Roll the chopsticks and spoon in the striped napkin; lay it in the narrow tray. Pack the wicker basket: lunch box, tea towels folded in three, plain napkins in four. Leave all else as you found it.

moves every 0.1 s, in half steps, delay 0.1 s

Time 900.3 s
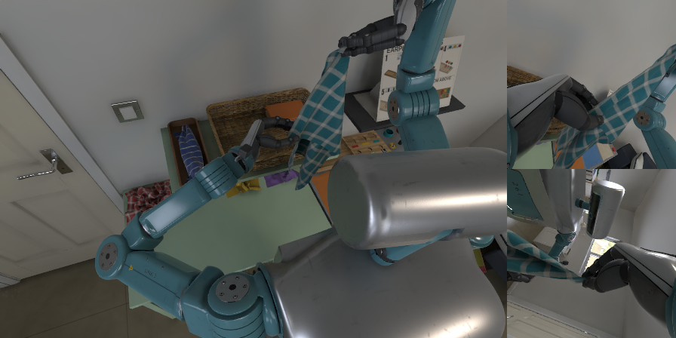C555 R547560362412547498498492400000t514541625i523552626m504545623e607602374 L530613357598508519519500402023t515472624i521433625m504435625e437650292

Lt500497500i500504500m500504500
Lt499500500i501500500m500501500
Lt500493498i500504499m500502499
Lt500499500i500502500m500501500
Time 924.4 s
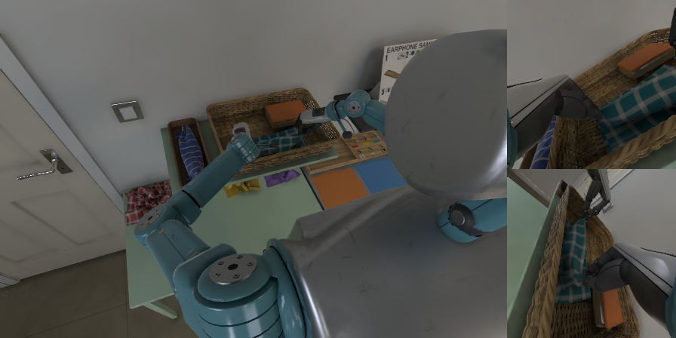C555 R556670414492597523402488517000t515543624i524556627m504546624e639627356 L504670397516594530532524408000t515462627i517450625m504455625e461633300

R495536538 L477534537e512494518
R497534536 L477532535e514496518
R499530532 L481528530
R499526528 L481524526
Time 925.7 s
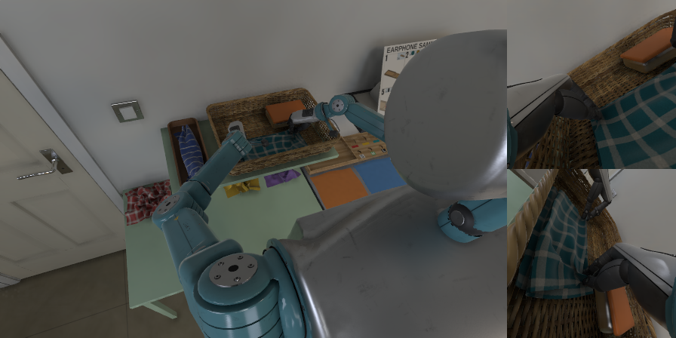C555 R552682426492597523402488517000t515543624i524556627m504546624e625628359 L500681410516594530532524408000t515462627i517450625m504455625e468632308

R508502516494470488500 L486504504
R508502514496472490500 L486504504496498500500
R512502512496478492500t501511496i496484495m500501500 L486504502t501480494i503510497m500500499
R516502508498486494500t500504499i497490497m500504501 L486502502498500500500t500487496i503506498m500498500
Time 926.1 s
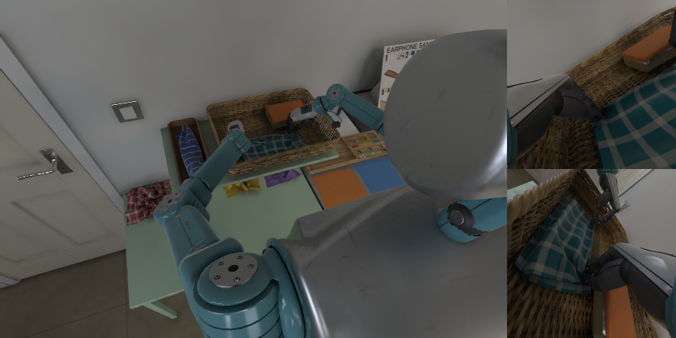C555 R552682428494598517400494497000t515543624i524558628m504546624e615622364 L499682411517595528532522408000t515462627i517450625m504455625e469631309

R516502506t500493500i498501499m500509501 Lt499498498i502494501m500491501
R516502506500498496500t500497500i498495497m500505501 Lt498494498i501500500m500497501
R512500504t500491500i498500497m500509501 L496500500t498497497i501494500m500492501
R506498502t500496501i499499498m500504501 L500500502t499495497i501496499m500498500
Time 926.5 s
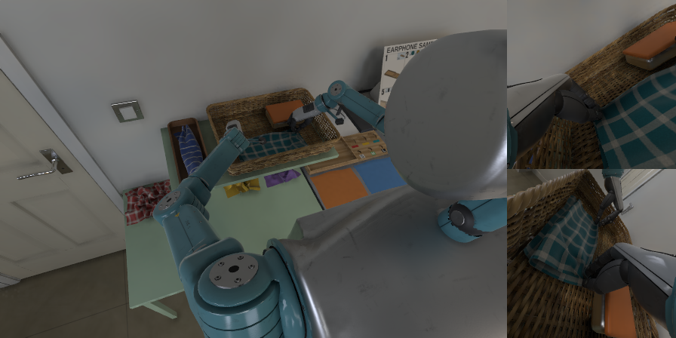C555 R555682429496599516400497493000t515539624i521556626m504553625e612620365 L498682412516595527532521408000t516463626i521448626m504449626e469630309

R506500500t500491500i500506498m500508500 L500500502t499502497i500491497m500493500
R506500500t500497500i500503500m500503500 Lt499500498i500495498m500499500
R508500500t500493500i500508501m500507500 Lt499507499i500493499m500494500
R508500502t500498500i500503501m500503500 Lt500507501i500497501m500495500
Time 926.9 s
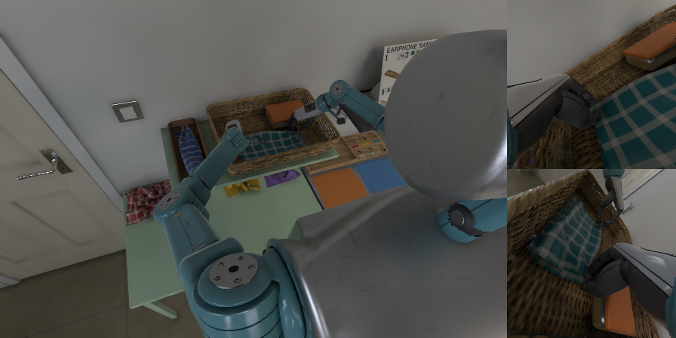C555 R556682430496599516400497493013t515532624i521560624m504560625e613620365 L497682412517595527532521408004t515461623i521441624m504443626e469630309

R506500500t500493500i500508501m500508500 L500500502t500512502i500493502m500490500
R504500500t500494500
L500498500
hold
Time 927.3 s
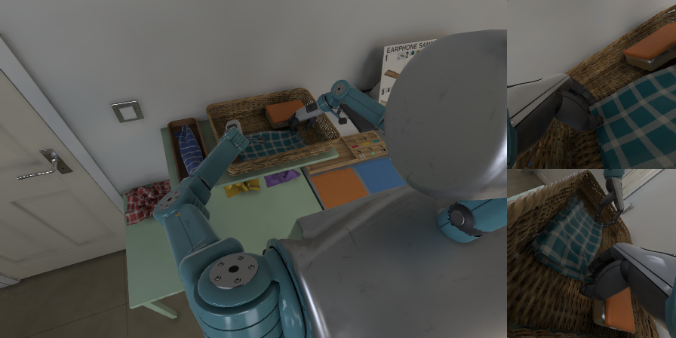C555 R558682430496599516400497493028t515526624i521569626m504568625e614620365 L497682412517595527532521408024t515473624i522434626m504434626e469630310

R500500500
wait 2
R500496500 L500500504t501503500i500497500m500497500
R500494500500500502500 L498500508t501501500i500498500m500498500
R500492502 L498498510t500505500i500494500m500494500
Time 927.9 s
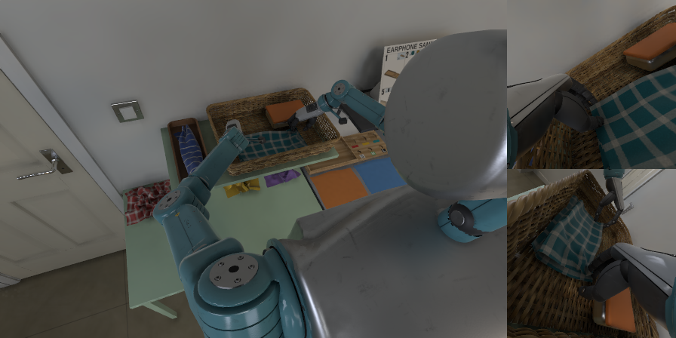C555 R558682430496599516400497493030t515524624i521569626m504569625e614620365 L497682412517595527532521408027t515474625i522432626m504432626e469630310

R502490502 L500498510t500501500i500498500m500498500
R500490500 L498498508498498500500t500507500i500494500m500494500
R500494500 L498496508
L498490504
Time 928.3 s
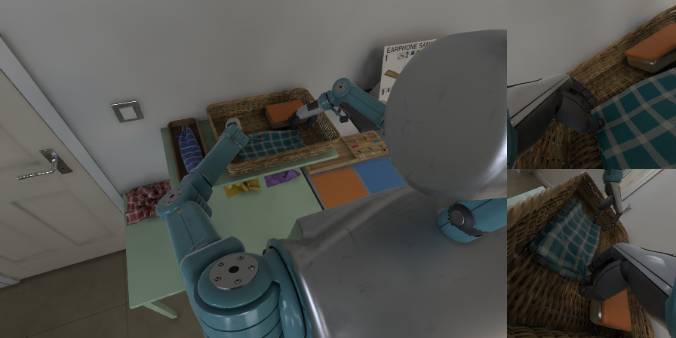C555 R558680430495599516400496493030t515524624i521569626m504569625e615620365 L497682414517595527532520408035t515478625i522428626m504428626e470629311

R500498500500500502500 L496482500
L494468498
L494458498
L492454496
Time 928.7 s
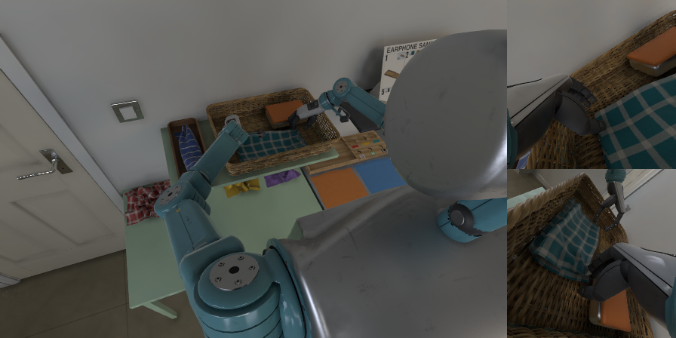C555 R558679430494599516400495493030t515524624i521569626m504569625e616620365 L496678415517595527533520408043t515483625i522424626m504424626e469628312

L492456496
L492464498e480482500
L494472500
L498484500
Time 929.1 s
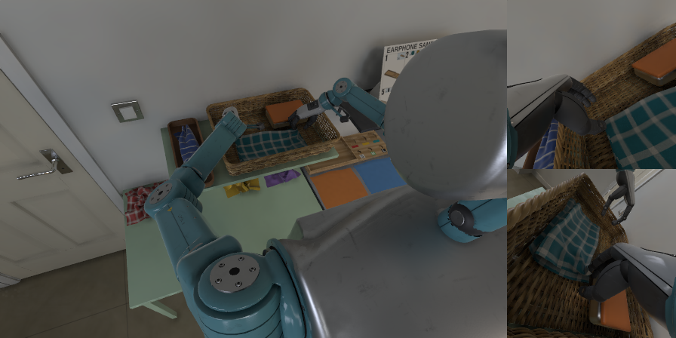C555 R558679430494599516400495493030t515524624i521569626m504569625e616620365 L495669414517595527533520408044t515483625i522424626m504424626e465625311

hold
L500500500
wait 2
Rt515506500i501512500m500505502
Rt539524493i503538496m500524504
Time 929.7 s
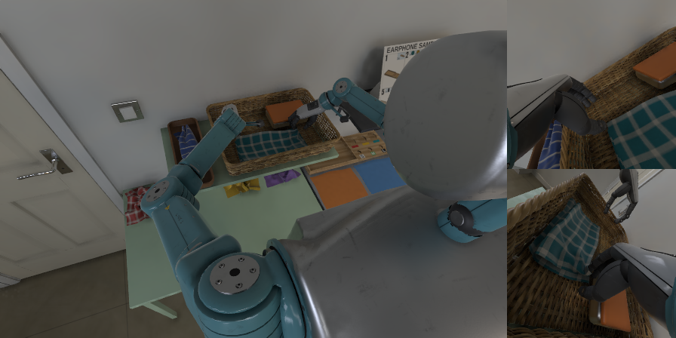C555 R558679430494599516400495493030t515524624i521569626m504569625e616620365 L494667414517595527533520408044t515483625i522424626m504424626e464624312

Rt550544477i504558484m500557496
Rt536557462i504555475m501571480
Rt503559455i503533479m501551479
Rt490539469m501523484
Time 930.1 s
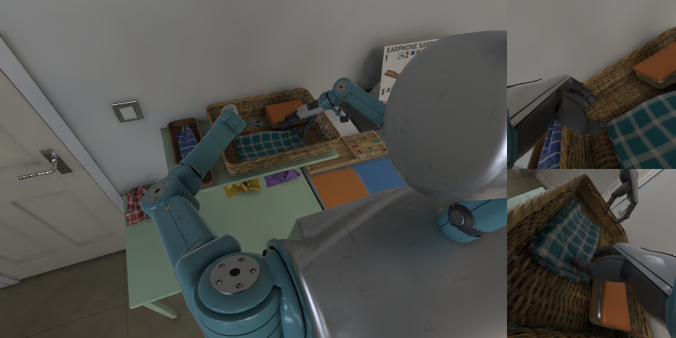C555 R558679430494599516400495493046t568564605i525626613m504624624e616620365 L494667414517595527533520408044t515483625i522424626m504424626e464624312

Rt489518486i501506494m500507494
Rt493504499i501500501m500497502
Rt494493510i502490509m500451519
Rt489486516i502478517m500403499
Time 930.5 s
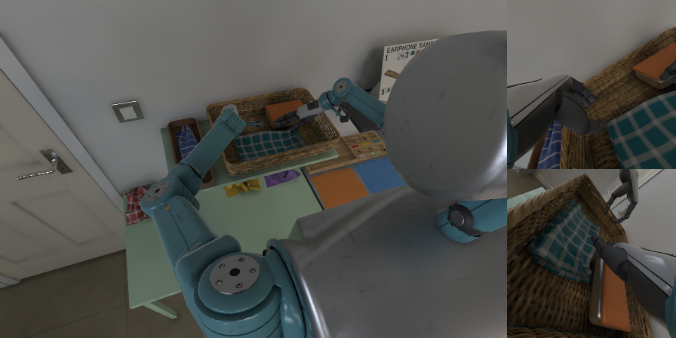C555 R558679430494599516400495493027t559602575i527641600m504648608e616620365 L494667414517595527533520408044t515483625i522424626m504424626e464624312

Rt481480516i502475516m501405457
Rt481484510m502444442
Rt485492503i500491505
Rt494495501i500495502
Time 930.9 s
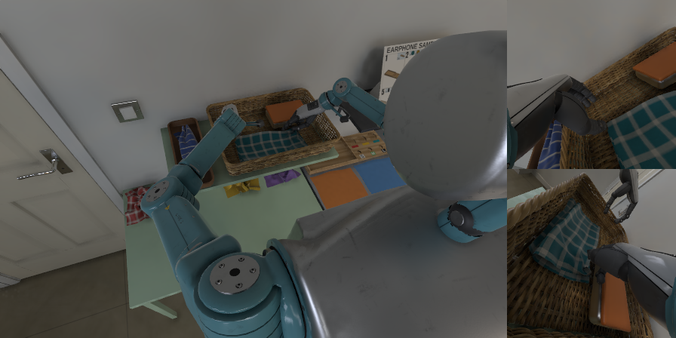C555 R558679430494599516400495493000t539584594i529615619m506541581e616620365 L494667414517595527533520408044t515483625i522424626m504424626e464624312

Rt499497501m500500493
R500496500t500497501m500501495 L500496498
R500474498t500498500 L498478490500500502500
R502448496500502500500t499499500 L493456478498500504500
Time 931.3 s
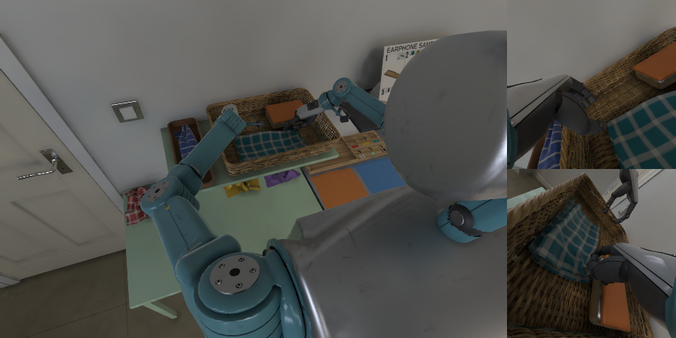C555 R558679430494599516400495493000t533579595i529610621m506539565e616620365 L494666414517595527533520408044t515483625i522424626m504424626e464624312

R502426492500504500500e546482505 L489436468496500504500
R502416488500506500500 L485428460494500506500
R500420486 L483436456494500506500
R500436486500504500500 L481448452494500506500
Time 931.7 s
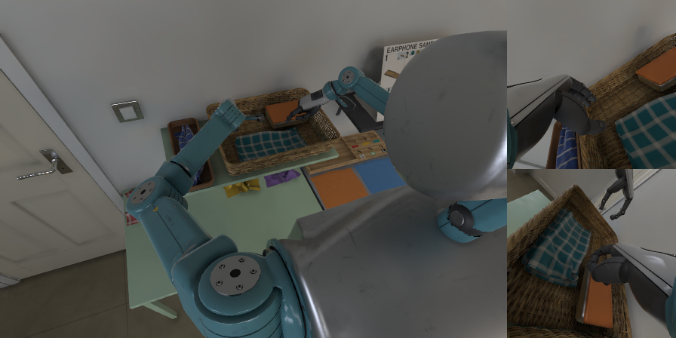C555 R558665428495598517400495495000t532578594i529610621m506540564e624617366 L492654408513596525532519407044t515483625i522424626m504424626e457620309

R502456480498504502500 L473468447492498506500
R505474472496502502500 L467482441492498506500e459482465
R509484460494502500500 L456490431494498506500
R511486452492502500500 L448490423494500508500
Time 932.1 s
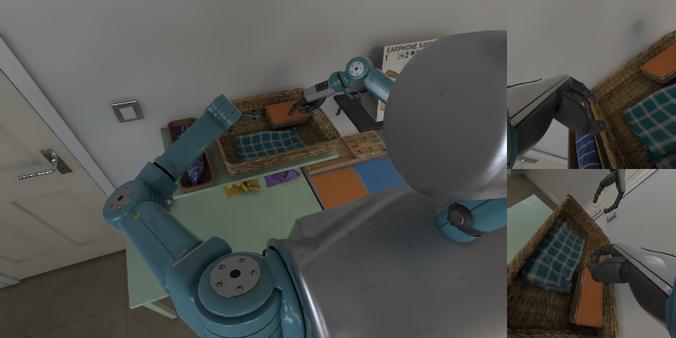C555 R558655424494599516400495498000t532578594i529610621m506540564e631615366 L487647396508597521532517407044t515483625i522424626m504424626e449616303

R513490444490502500500 L442494419492500508500
R515488440490502500500 L436494417492498508500t500499500
R517492438490500498500 L432496420492498506500
R517492438490500500500 L428494422492498506500
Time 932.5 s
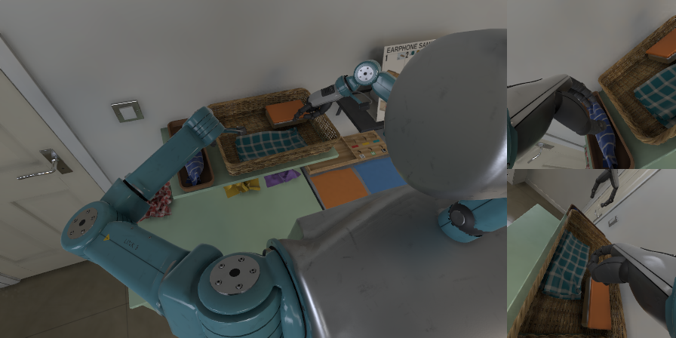C555 R561652412495599510400495500000t532578594i529610621m506540564e639616363 L474645379502598517532515407044t515483625i522424626m504424626e438613289

R515494438490500500500 L424496426494500506500
R513494438490500500500 L422496430494500506500e466452415
R511496440492500500500 L418498436494500504500
R511498442494500500500e536494483 L413498444494498502500
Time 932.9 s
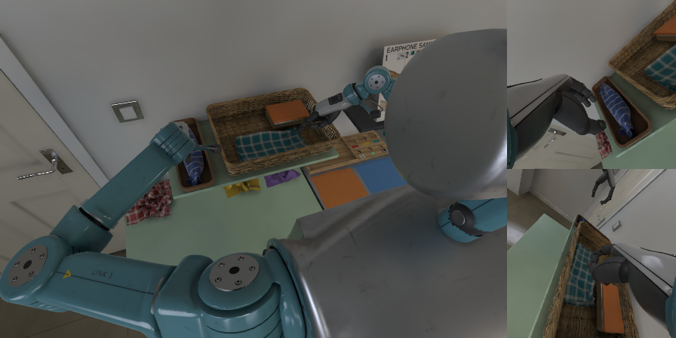C555 R564650398495600504400495500000t532578594i529610621m506540564e647617359 L458644363498599513532513406043t515482625i522424626m504424626e430605270

R511502446 L407504452
R509508452496500500500 L401508462496498500500i500501500m500501500
R505514456 L399514470496496500500
R503520460498500498500 L397518478496496500500
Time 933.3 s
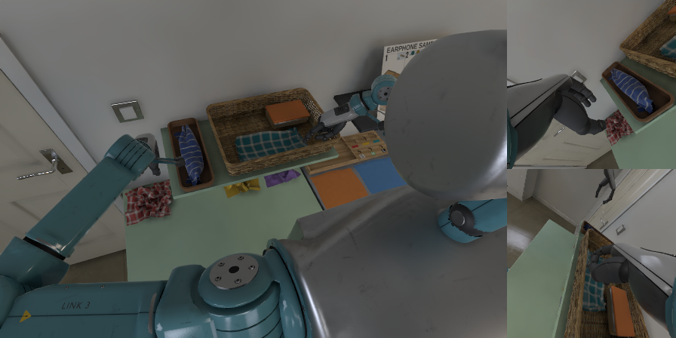C555 R566651386495600501400495501000t532578594i529610621m506540564e654616355 L438644353497599510533510406043t515482625i522424626m504424626e427596255

R501526462 L398526482496496498500
R499530462 L398530484498494498500t500499500
R501534464500500498500 L400532486498492500500
R501534466 L404532488496492500500
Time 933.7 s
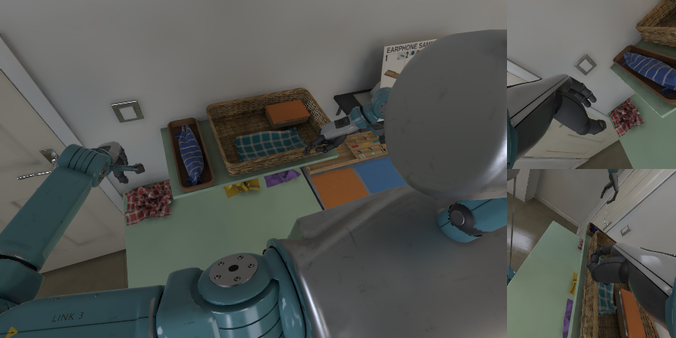C555 R567656378496600500400496501000t532578594i529610621m506540564e657618351 L417649348498600507536508407042t515482625i522425626m504425626e427593250

R501528472 L418528490
R500522480 L438522493498496500500
R500512488 L466512497
hold
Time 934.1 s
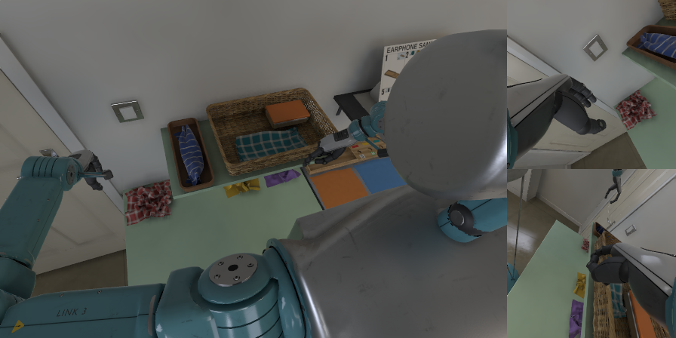C555 R567662372496600501400496501000t532578594i529610621m506540564e659620349 L399656346498600505540505408041t515481625i522425626m504425626e427595253

hold
hold
hold
Rt500493508i499500501m500499504
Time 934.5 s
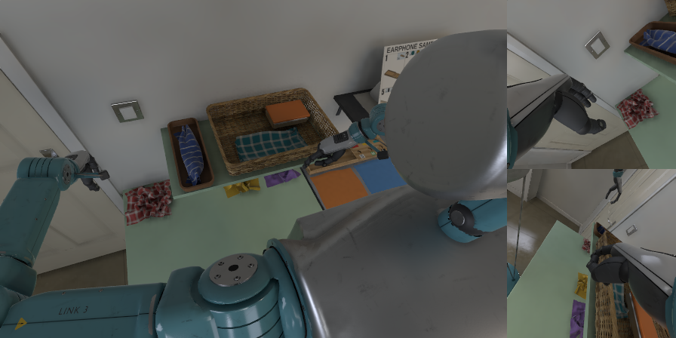C555 R567663371496600500400496501000t532578594i529610621m506540564e659620348 L398656346498600505540505409041t515481625i522425626m504425626e427596253

Rt497472524i496498502m500501523
Rt491444531i494496503m499526552
Rt485423520i494496502m499559554
Rt487444508m499557534
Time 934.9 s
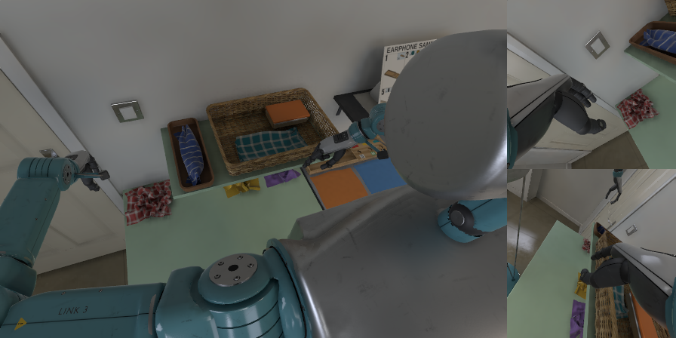C555 R567662371496600500400496501023t528540623i524608623m505549605e659620348 L398656346498600505540505409041t515481625i522425626m504425626e427596253

Rt490461497m500537509
Rm500519500
Rm500511500
hold
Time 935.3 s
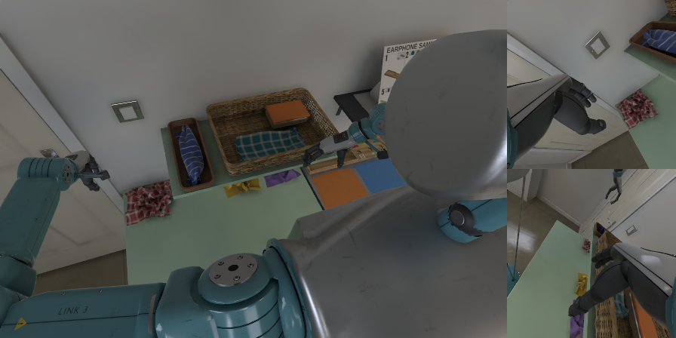C555 R567662371496600500400496501096t515490624i522606624m504602626e659620348 L398656346498600505540505409041t515481625i522425626m504425626e427596253

hold
hold
R500504500 L500504500
R500510500e498510500 L500510500e500508500
R500518500e498520500 L500518500e500518498
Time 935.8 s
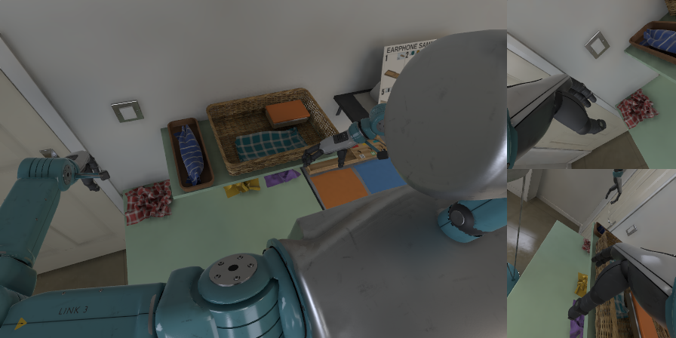C555 R567663371496600500400496501096t515488623i522606624m504606626e659620348 L398656346498600505540505409041t515481625i522425626m504425626e427596253

R500524500e498528502 L500524500e500526498
R500530500e500532502 L500530500e500534498
R500536500e500538500 L500536500e500540498
R500542500e498544500 L500542500e500544500
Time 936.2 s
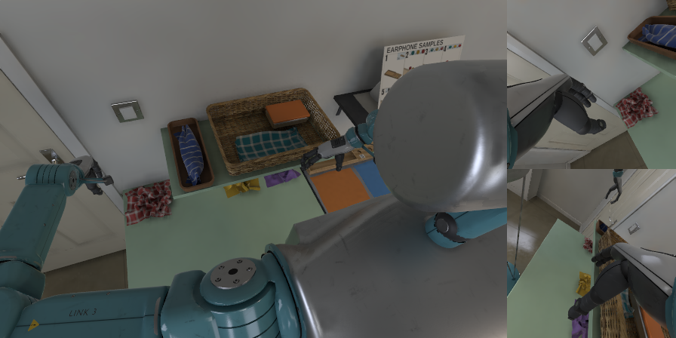C555 R567669371496600500400496501096t515488623i522606624m504606626e659626348 L398662346498600505540505409041t515481625i522425626m504425626e427601253

R500548500e498548500 L500548500e500548500
R500556500e498550498 L500556500e500552500
R500552500e498548498 L500552500e500548500
R500544500e500544500 L500544500e500544500
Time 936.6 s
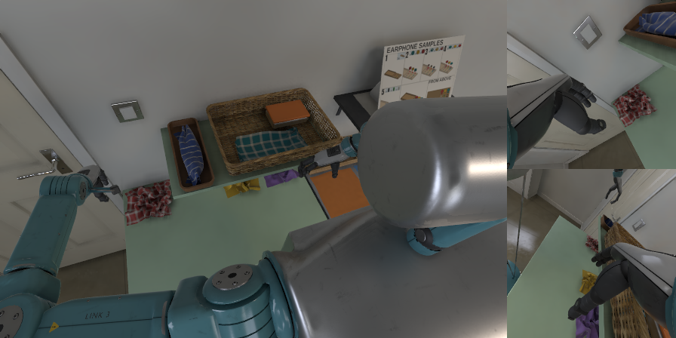C555 R567680371497600500400497501096t515488623i522606624m504606626e659636348 L398673346498600505540505409041t515481625i522425626m504425626e427611253

R500540500e500542502 L500540500e500542500
R500540500e500542502 L500542500e500542500
R500542500e500542502 L498542500e498540500
R500544500e500544502 L500544500e498542500
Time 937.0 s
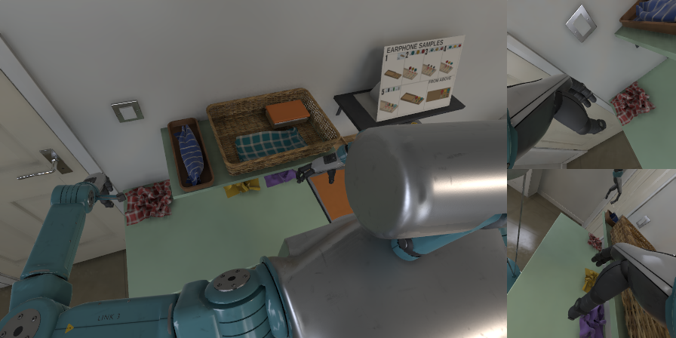C555 R567689371496600500400496501096t515488623i522606624m504606626e659645348 L398682346498600505540505409041t515481625i522425626m504425626e427621253

R500544500e498546502 L500546500e498544500
R500542500e500544504 L500542500e498542500
R500544500e500544504 L500542500e498542500
R500546500e500546502 L500546500e498544500
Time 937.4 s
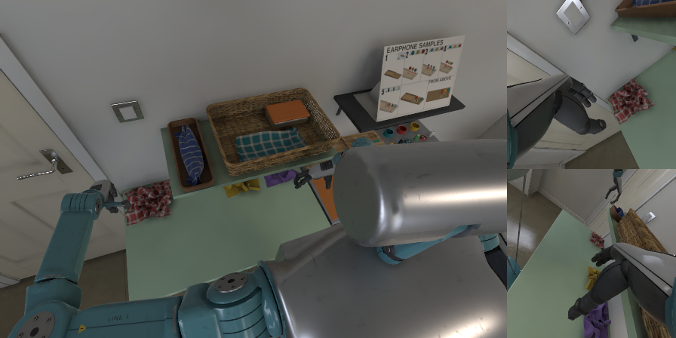C555 R567698371496600500400496501096t515488623i522606624m504606626e659655349 L398691346498600505540505409041t515481625i522425626m504425626e427630253

R500544500e500546502 L500546500e498542500
R500544500e500546504 L500546500e498542500
R500548500e500546504 L500546500e498544500
R500546500e500546504 L500544500e498542500
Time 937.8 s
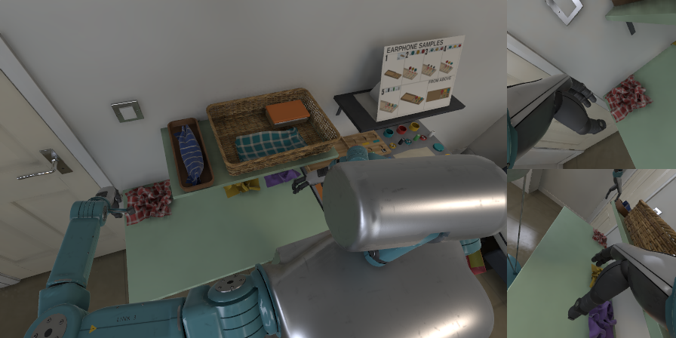C555 R567708371496600500400496501096t515488623i522606624m504606626e659664349 L398702346498600505540505409041t515481625i522425626m504425626e426639253

R500544500e500546504 L500544500e498540502
R502546500e500546504 L500548500e498540502
R500548500e500546504 L500548500e498542502
R500544500e500544506 L500544500e498538502
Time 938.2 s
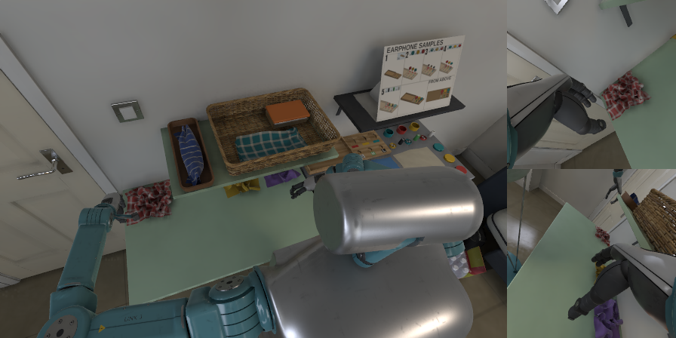C555 R567718371497600500400497501096t515488623i522606624m504606626e660674350 L398711346498600505540505409041t515481625i522425626m504425626e426648253

R500542500e500546506 L500544500e498538502
R500544502e500546506 L500544500e498538502
R500546500498500498500e498546506 L500544500e498538502
R500544500e500544506 L500544500e498534502
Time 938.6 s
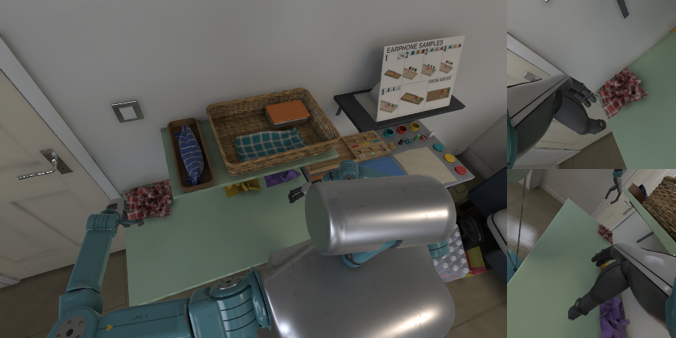C555 R567727372497600500400497501096t515488623i522606624m504606626e660684351 L398721346498600505540505409041t515481625i522425626m504425626e425656253

R500542500500500500500e502542504 L500542500e496534502
R500540500e502542504 L500542500e496532502
R500542500e502542504 L500542500e496532504
R500542500e502540506 L500540500e496530504
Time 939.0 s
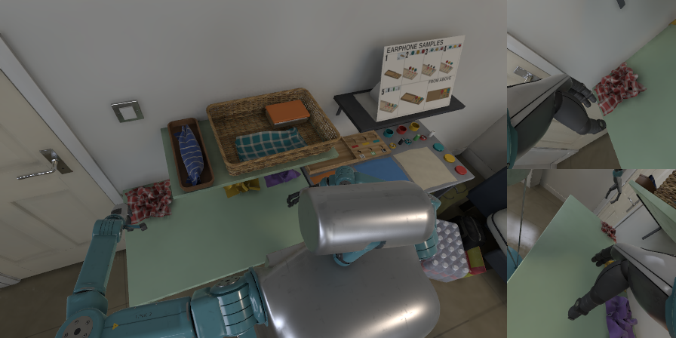C555 R567736372497600500400497501096t515488623i522606624m504606626e660693352 L398730346497600505540505409041t515481625i522425626m504425626e425663254

R500542500e502542506 L500542500e496530504
R500542500e502544506 L500542500e496530504
R500544500e502544506 L500544500e496530504
R500542500e502542506 L500542500e496526504
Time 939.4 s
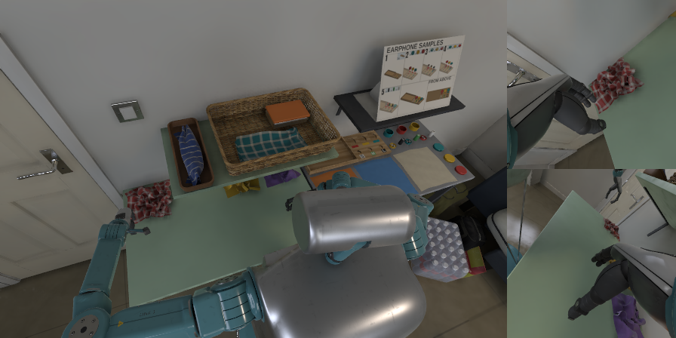C555 R567745372497600500400497501096t515488623i522606624m504606626e661702353 L398739346498600505540505409041t515481625i522425626m504425626e424669254

R500538500e502540506 L500538500e496522504
R500534500e502538508 L500532500e496518504
R500526498e502534510 L500526500e498514504
R500518500e502524506 L500520500e498510502
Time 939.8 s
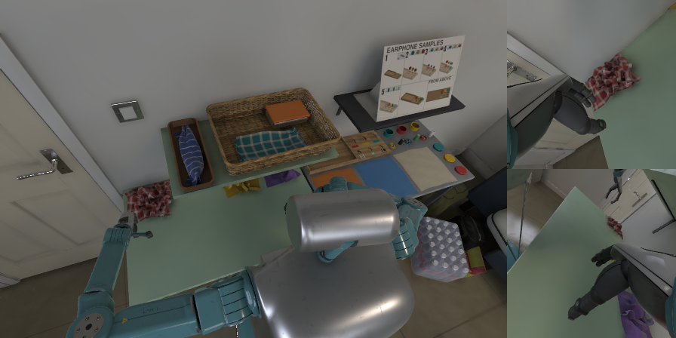C555 R567753371497600500400497501096t515488623i522606624m504606626e661711354 L398747346498600505540505409041t515481625i522425626m504425626e423674255

R500512500e502514502 L500510500
hold
hold
R500500500 L500502500
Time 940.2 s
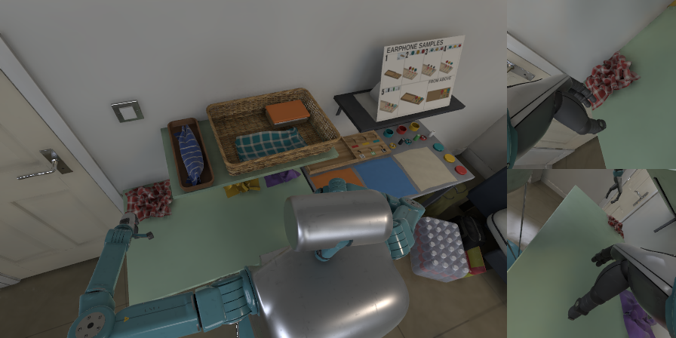C555 R567755371497600500400497501096t515488623i522606624m504606626e661714355 L398748346497600505540505409041t515481625i522425626m504425626e423675256

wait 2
Rt500502501i499497502m500497500 L488508510i500501500m500501500
Rt500503501i499493502m500499500 L476514521500502500500t500495499i499504499m500502499
Rt500509503i499489503m500497501 L465518531500504500500t500498500i500503500m500503500
Rt500504501i500497500m500496500 L457520539498504500500t500496500i500503500m500502500
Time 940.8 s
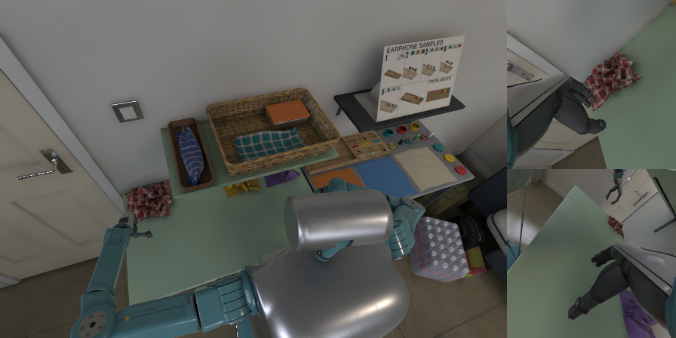C555 R567755371497600500400497501096t515489624i521603625m504605626e661714355 L395750348498600505540505408039t515480624i521426625m504426625e423680257

Rt500505500i500503498m500491499 L453526543498506498500t501491498i500506499m500504499
Rt500505499i501503497m500490499 L451528545498506500500t499500500i500501500m500501500
Rt500503500i501498498m500496500 L451528543498506500500t500497500i500503500m500502500
Rt500504500i500496498m500495500 L455528541t499502501i500500501
